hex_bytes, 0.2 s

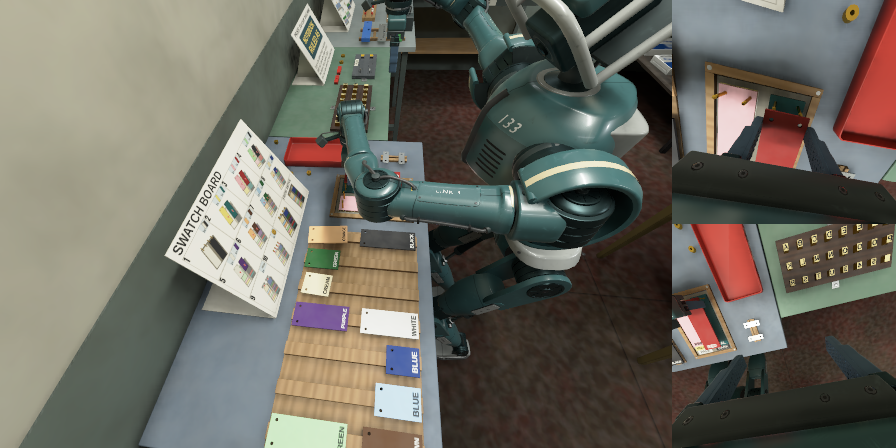R 149 427 950, 0 100 0, 13 0 99, 110. L 16 653 699, 0 100 -1, 13 0 99, 57. Base. Camera 1515, -4 79 61, 100 5 0

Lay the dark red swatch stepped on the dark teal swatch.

80080080080080080000083E80881480080080094A800800800
